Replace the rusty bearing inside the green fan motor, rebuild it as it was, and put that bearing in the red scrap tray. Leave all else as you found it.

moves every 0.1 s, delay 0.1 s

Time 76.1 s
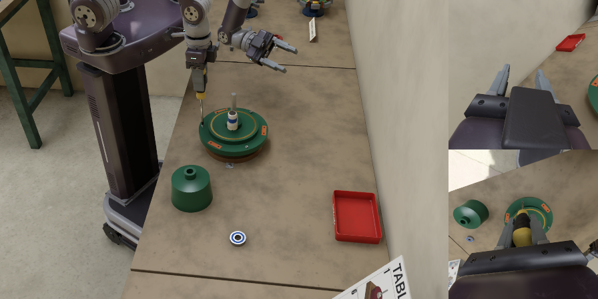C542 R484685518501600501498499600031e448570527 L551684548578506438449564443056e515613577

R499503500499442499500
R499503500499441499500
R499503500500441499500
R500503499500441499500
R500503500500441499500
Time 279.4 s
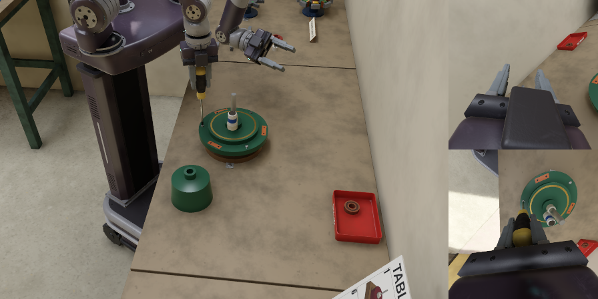C542 R484685518501600498591500542031e447569528 L550684550579506439450565442056e513613578

R498499500500443500500
R498499500501442500500
R499499500500443500500
R499499500500442500500
R499499501500443500500
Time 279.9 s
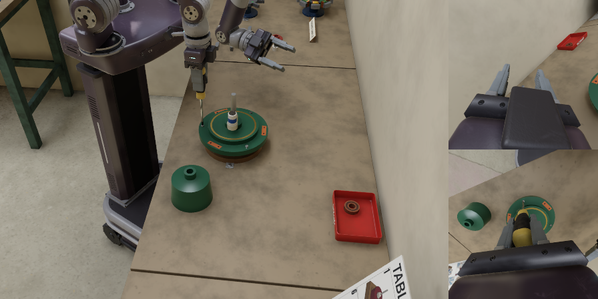C542 R484685518502600500506500600031e447569527 L550684550579506439450565442056e513613578

R499499501500442500500
R499499500500442500500
R499499500500442500500
R499500500500442500500
R499500500500442499500
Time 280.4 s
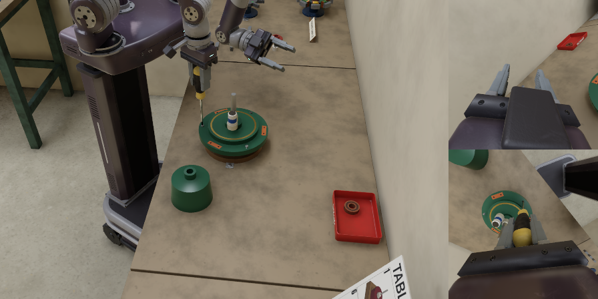C542 R484685518501600501414500551031e448569527 L550684550579506439450565442056e513613578

R499499500500442499500
R499499500500442500500
R499499501500443500500
R499499501500442500500
R499499501500443500500
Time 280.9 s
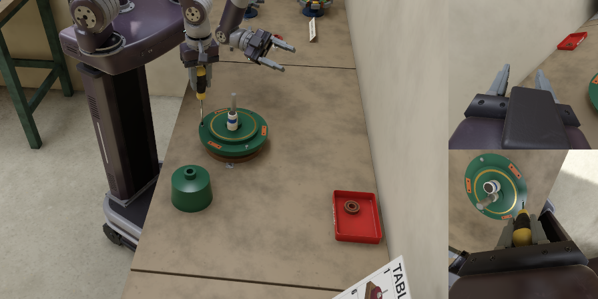C542 R484685518499600501416500446031e448570527 L550684550579506439450565442056e513613578

R499499500500447500500
R499502500500467499500
R499504501500488499500
R499503500500498500500
hold
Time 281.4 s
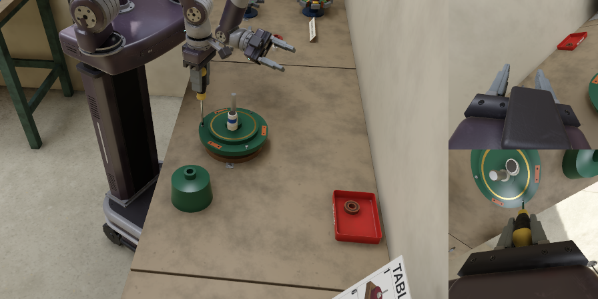C542 R484686518499600501453500412031e449570527 L550684550579506439450565442056e513613578

hold
hold
R499503500500525500500
R498503500500549500500
R498503500500558500500
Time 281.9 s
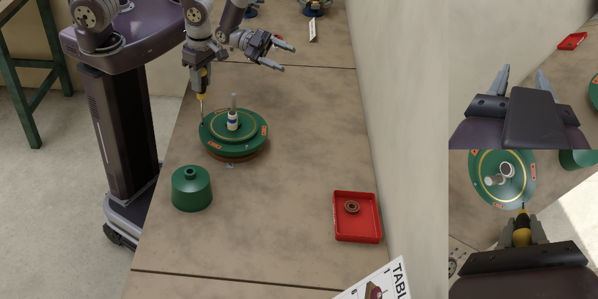C542 R484686518500600502425501433031e449570526 L550684550579506439450565442056e513613578

R499503501500558500500
R499503501500559500500
R499503500500558500500
R499503500500558500500
R499503500500559500500
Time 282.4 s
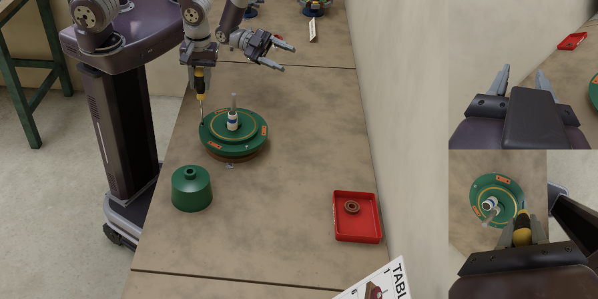C542 R484686518501600501406500535031e448570526 L550684550579506439450565442056e513613578

R499503500500559500500
R499503500500559500500
R499503500500559500500
R499503500500558500500
R499503500500559500500
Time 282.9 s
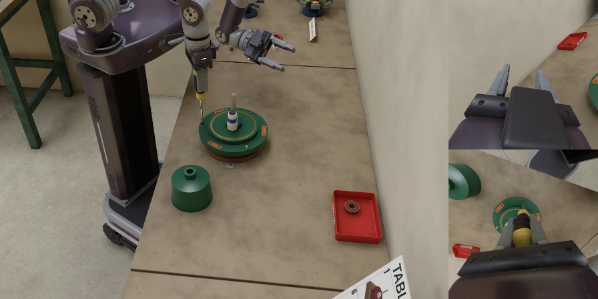C542 R484686518502600500488500599031e448570527 L550684550579506439450565442056e513613578

R499503500500559500500
R499503500500559500500
R499503500500558500500e501503502
R499503500499559500500
R499503500499559500500
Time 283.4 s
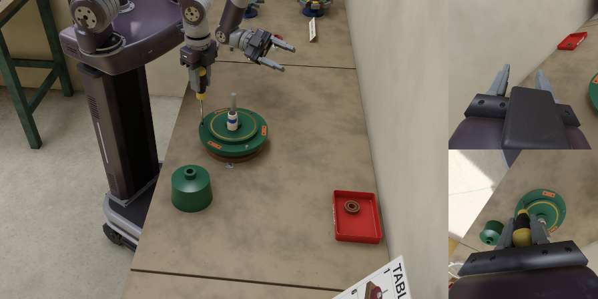C542 R484686518501600499582500557031e448570527 L550684550579506439450565442056e513613578

R499503500500559500500
R499503500500558500500
R499502500500559500500
R499502500500555500500
R499500500500534500500
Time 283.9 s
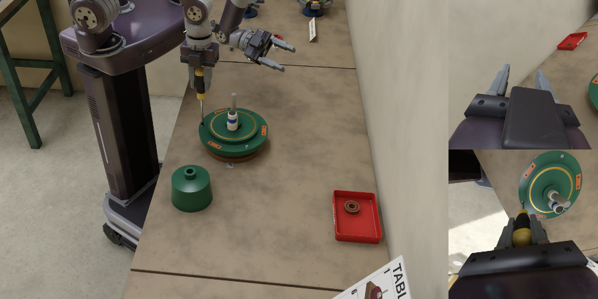C542 R484686518499600499590500456031e448570527 L550684550579506439450565442056e513613578

R499497500499510499500
R499497500500479499500
R499497500500455500500
R499498501500445500500
R499499501500443500500
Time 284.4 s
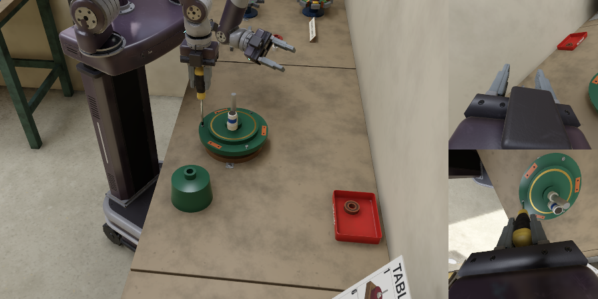C542 R484685518500600498600500499031e447570528 L550684550579506439450565442056e513613578

R499500500500442500500
R498499500500443500500
R498499501500442500500
R499499501500442500500
R499499500500442500500
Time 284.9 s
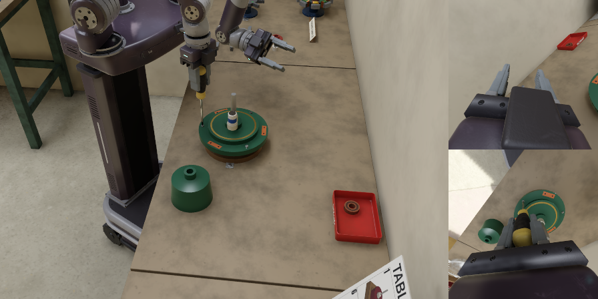C542 R484685518502600499547500588031e447569527 L550684550579506439450565442056e513613578

R499499500500442500500
R499499500500442500500
R499499500500442500500
R499499500500442500500
R499500501500442500500
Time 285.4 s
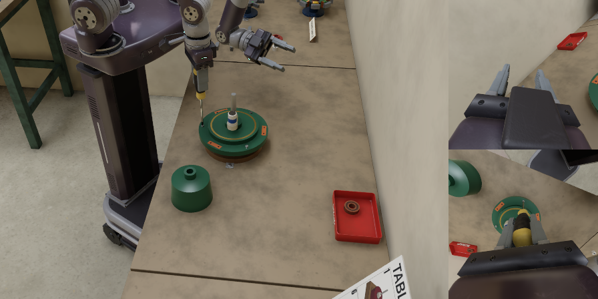C542 R484685518502600501443500582031e447569527 L550684550579506439450565442056e513613578

R499500501500443500500
R499499500500442500500
R499499500500442500500
R499499500500443499500
R499499500500443499500
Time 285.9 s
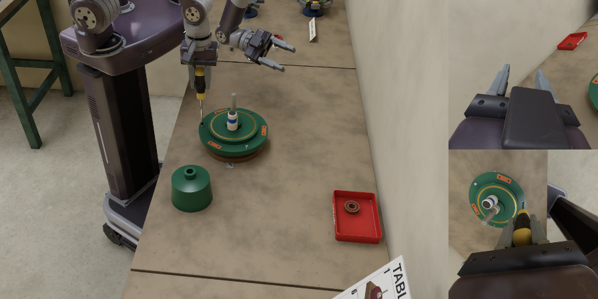C542 R484686518500600501401500487031e448570527 L550684550579506439450565442056e513613578

R499499500500443500500
R499499501500442500500
R499499501500446500500
R499502501500467500500
R499504501500488500500
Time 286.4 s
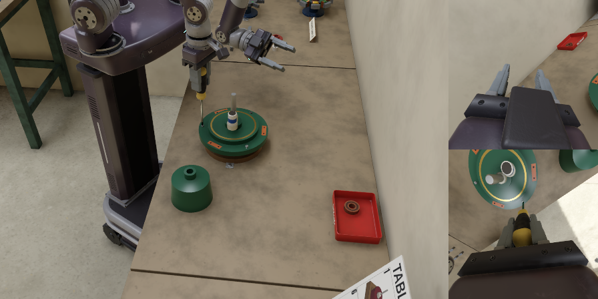C542 R484686518499600501451500413031e448570527 L550684550579506439450565442056e513613578

R499503500
hold
hold
R498503500500523500500
R498503500500546500500
R498503500500555500500
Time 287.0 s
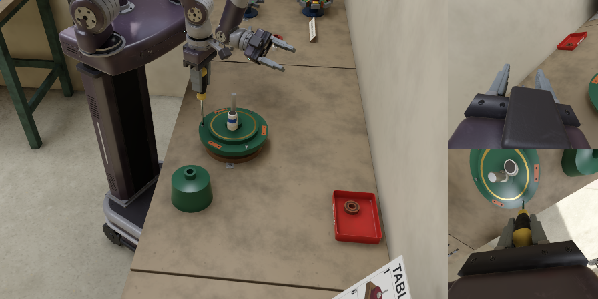C542 R484686518499600501434500425031e449570527 L550684550579506439450565442056e513613578

R498503500500556500500
R498503500500555500500
R499503500500555500500
R499503500500555500500
R499503500500556500500
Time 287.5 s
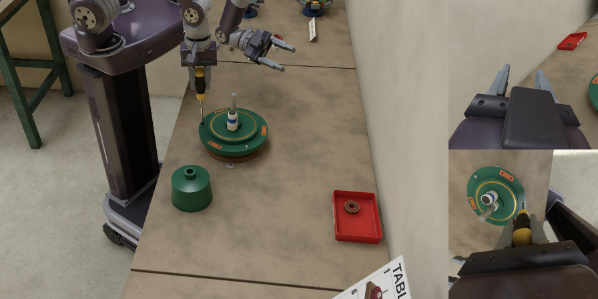C542 R484686518501600502401501517031e448570526 L550684550579506439450565442056e513613578

R499503500500555500500
R499503500500555500500
R499503501500556500500
R499503501500556500500
R499503500500556500500
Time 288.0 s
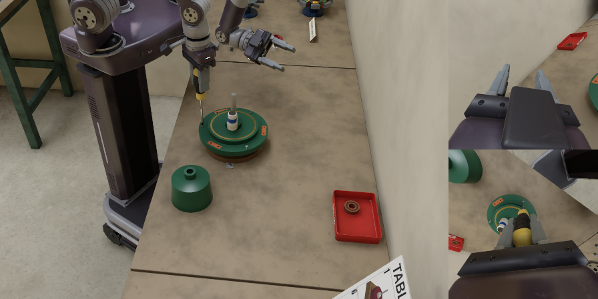C542 R484686518502600500464501593031e448570527 L550684550579506439450565442056e513613578

R499503500500552500500
R499503500500534500500
hold
hold
hold
